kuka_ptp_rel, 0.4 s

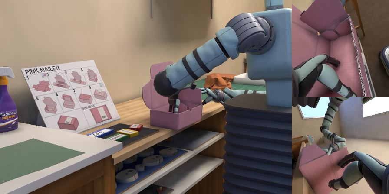R joints -1 23 -3 97 142 -67 -97, 414 -166 835, 57 68 -46, 2 55 84, 45, tips 13 9 105, 18 64 105, 4 69 105. L joints 57 26 -62 96 76 -96 48, 429 20 792, -17 34 -93, -57 73 37, 81, tips 13 10 103, 18 -89 104, 3 -88 105. Torso joints 241. Base. Camera -341 1462 1196, 52 -83 -19, -85 -53 0

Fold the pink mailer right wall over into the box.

R: PTP_REL {A1 9.15, A2 3.18, A3 -6.71, A4 -4.07, A5 -4.86, A6 0.65, A7 7.41}
R: GRIP(54.8)
R: SET_thumb({thumb_x -0.9, thumb_y -18.8, thumb_z 0.6})
R: SET_index({index_x 0.7, index_y 22.9, index_z 0.6})
R: SET_middle({middle_x 0.0, middle_y 8.1, middle_z 0.9})
L: PTP_REL {A1 -0.04, A2 0.08, A3 0.04, A4 0.03, A5 0.01, A6 0.06, A7 -0.09}
SET_base({forward 0.0, left -0.3, turn_left -0.05})
